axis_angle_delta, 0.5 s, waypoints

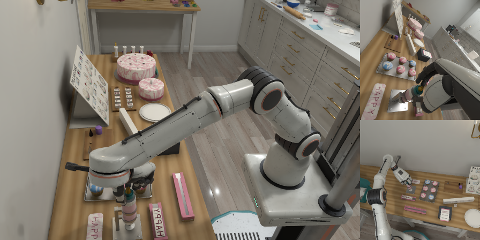R 638 129 1002, 0 0 -100, -33 -94 -1, 42, tips 22 35 176, 34 98 178, 9 99 178, -14 56 90, -31 56 82. Base. Camera 579 708 1734, -11 -79 -60, -99 8 8

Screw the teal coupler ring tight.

position: -0.2 0.2 0.2; rotation: -0.01 -0.02 1.00 52.2; gripper: 4.2; thumb: 0.0 0.0 0.0; index: 0.0 0.1 0.0; middle: 0.0 -0.1 0.0; ring: 0.0 0.1 0.4; little: 0.0 0.1 0.2
base: 0.0 0.0 0.0
